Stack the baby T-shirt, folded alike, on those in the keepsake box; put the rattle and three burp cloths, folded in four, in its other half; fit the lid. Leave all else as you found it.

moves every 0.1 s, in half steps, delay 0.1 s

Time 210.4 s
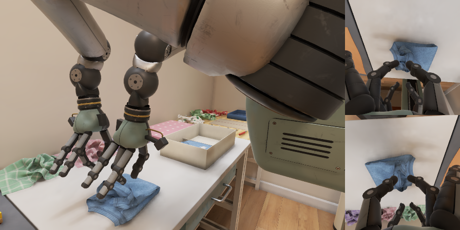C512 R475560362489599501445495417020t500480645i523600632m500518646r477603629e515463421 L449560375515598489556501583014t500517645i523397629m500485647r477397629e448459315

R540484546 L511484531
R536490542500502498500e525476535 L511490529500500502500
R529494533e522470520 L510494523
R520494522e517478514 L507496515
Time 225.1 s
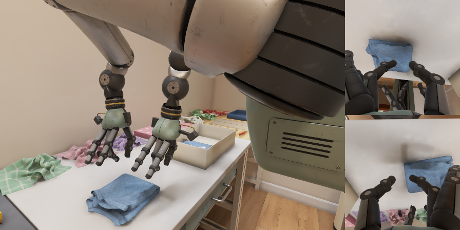C512 R491565386488599499448493415030t500475645i523600632m500523647r477603629e529461445 L461564392515598485553505585028t500524644i523399630m500479646r477400632e454464334

R483528492491490505500 L519534512491492507500r500497498
R490532497493494505500 L513538507493494505500
R496538498 L508540503
R498540498e488526497 L504542500
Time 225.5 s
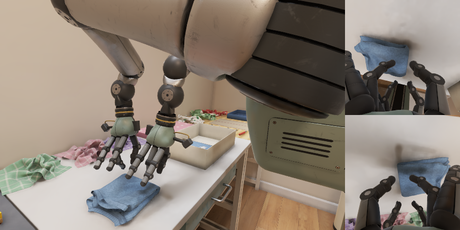C512 R487573385484598492454486412031t500475645i523600632m500523647r477603629e528469448 L465573395511597479547514587031t500525645i523397629m500476647r477398630e457470344

R500538496e488522495 L502538498
R500532498 L500532498
R502524500 L500522498
R502514500 L502514498
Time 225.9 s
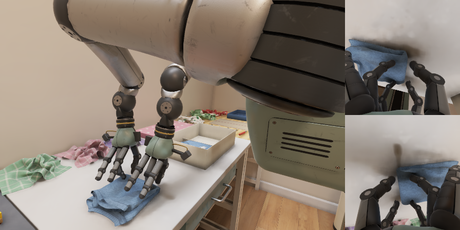C512 R487580384484598492455486412031t500475645i523600632m500523647r477603629e526473447 L465580395511597479547514587031t500525645i523397629m500477647r477398629e457474345

R502506498 L502506498
hold
Rm500501500
hold
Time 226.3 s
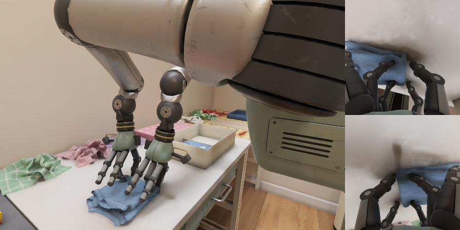C512 R486582384484598492455486412031t500475645i523600632m500523647r477603629e526474447 L465582395511597479547514587031t500525645i523397629m500477647r477398629e457475345

hold
hold
Rm500501501
R500500498
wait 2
L502500500
R500502498 L502502498
L502504498
R502502498 L502506496
R500504498m500502500 L502506496
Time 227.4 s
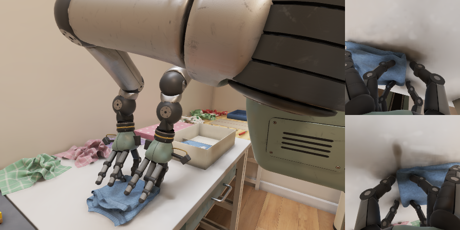C512 R486583384484598492455486412030t500475645i523600632m500523647r477603629e525474447 L465583395511597479547514587031t500525645i523397629m500477646r477398629e457476345

L502506496
hold
Rm500502501
R500504498 Lm500499501
L502506498
Rm500502501
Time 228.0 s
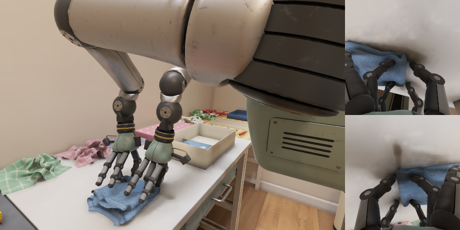C512 R486583384484598493455486412031t500475645i523600632m500523646r477603629e525474447 L465584395511597479547513587031t500525645i523397629m500476647r477398629e456476345

Lt500501500
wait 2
Rt500503500i500503497m500497500 L500504496t500497500m500504500
R500504496t500504500m500495500 L501504494t500496500m500505500
Rt500504500 L501504494m500505500
R498504496t500504500i500503497m500496500 L501504494t500496500m500505500
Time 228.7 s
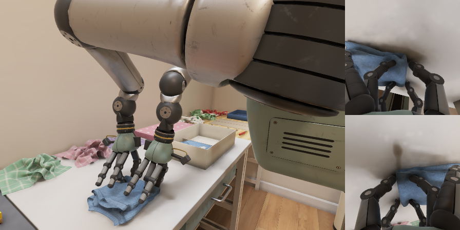C512 R486583384484598492455486412026t500477645i523599632m500521646r477603629e525475446 L465584395511597479547514587026t500522645i523397629m500479646r477398629e456476345

R500502496t500504500m500496500 L501504494t500496500m500505500
R500502496t500504500m500496500 L501504494500500500500t500496500
R500504496t500504500m500496500 L500504496t500496500m500504500
Rt500504500m500496500 L500504496t500496500
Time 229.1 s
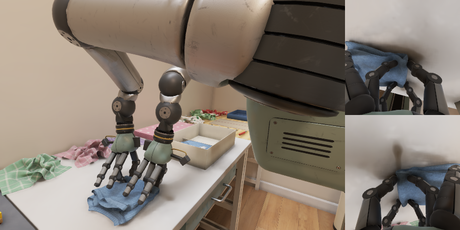C512 R486583383484598492455486412019t500481645i523599632m500517646r477603629e525475446 L465584394511597479547514587018t500518645i523397629m500482646r477398629e456476345

R500502498t500504500 L500504496t500496501m500504501
R500504498t500504500m500496500 L500504496t500496501m500499501
R500504496t500504500 L500504496t500495500
Rt500505500m500496501 L501504494t500494499
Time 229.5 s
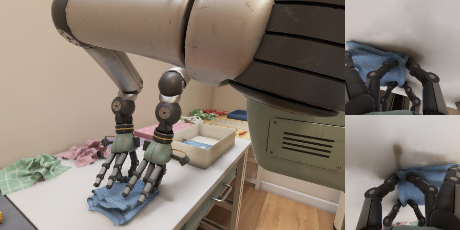C512 R485583382484598492455485412013t500484645i523599632m500515646r477603629e524475446 L464584394511597479547514587014t500515646i523397629m500483646r477398629e456476344

R500504498t500505500m500502501 Lt500493499
Rt500505500
Rt500506499 L500504496t500494500
Rt500506500 Lt500494500
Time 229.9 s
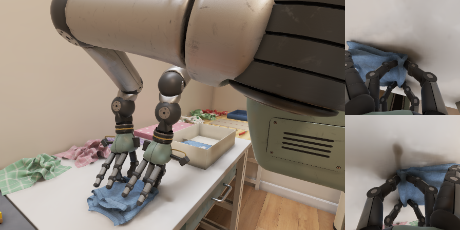C512 R485583382484598492455486412010t500488645i523599632m500515646r477603629e524475445 L464584393511597479547514587010t500510645i523397629m500483646r477398629e456476344

Rt500506500 Lt500494499
Rt500506499 Lt500493499
Rt500505498m500495499 Lt500491496i500502502m500511497r500502502
Rt500512494i500501499m500483494r500497502 Lt500485492i500506505m500522492r500506505
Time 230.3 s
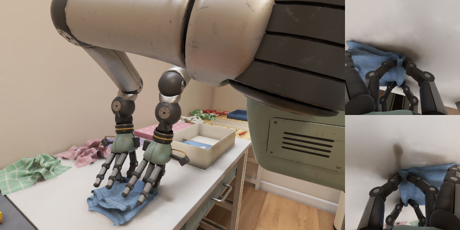C512 R485583382484598492455486412008t500491646i523599632m500517646r477603629e524475445 L464584393511597479547514587007t500506646i523397629m500482646r477398630e456476344

Rt500518490i500498502m500474488r500494505 Lt500481488i500506505m500529486
Rt500519489i500495504m500473486r500494505 Li500506505r500506505
Ri500494504m500474487r500494505 Li500506505r500506505
Ri500494504r500494505 Li500506505r500507505
